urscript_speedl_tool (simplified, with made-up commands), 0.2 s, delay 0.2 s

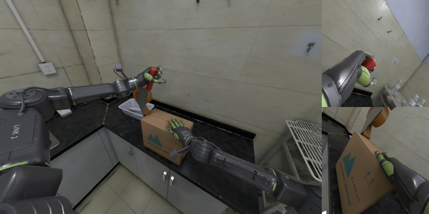R 84 487 409, -15 89 43, -27 -46 85, 29, tips 56 104 74, 28 143 96, 4 154 101, -18 145 97, -41 125 83. L 18 159 519, 97 -1 -26, -24 36 -90, 3, tips -3 -23 122, 20 -44 88, 4 -37 70, -11 -33 65, -22 -33 61. Base. Head 23 34. Camera 1454, 0 56 83, 100 0 0

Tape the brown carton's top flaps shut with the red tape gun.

right: speedl(in_tool([-0.001, -0.002, -0.002, 0.00, 0.00, 0.00]), a=5)
right: rq_move(216)
right: set_thumb([0.000, 0.000, 0.000])
right: set_index([0.000, 0.000, 0.000])
right: set_middle([0.000, 0.000, 0.000])
right: set_ring([0.003, -0.005, 0.000])
right: set_little([0.000, 0.000, 0.000])
left: speedl(in_tool([0.001, 0.000, 0.004, -0.01, 0.00, 0.01]), a=5)
left: rq_move(254)
left: set_thumb([0.000, 0.000, 0.000])
left: set_index([0.000, 0.000, 0.000])
left: set_middle([-0.004, -0.006, 0.005])
left: set_ring([-0.003, -0.005, 0.008])
left: set_little([0.000, 0.000, 0.000])
set_base([0.000, 0.000, 0.00])
set_head([0.00, 0.00])
